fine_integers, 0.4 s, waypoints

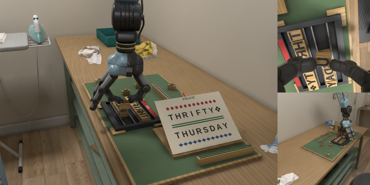R 408 190 77, -3 -1 -100, -99 -11 4, 22, tips 0 -25 158, 30 103 172, 0 21 160, -30 103 172. Camera 452 -630 484, 0 91 -41, 100 0 1
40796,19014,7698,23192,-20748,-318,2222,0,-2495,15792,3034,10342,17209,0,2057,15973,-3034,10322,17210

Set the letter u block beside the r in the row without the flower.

40922,17134,7328,25549,-17807,-206,745,0,-2201,15672,3034,10306,17228,0,1564,15773,-3034,10377,17195
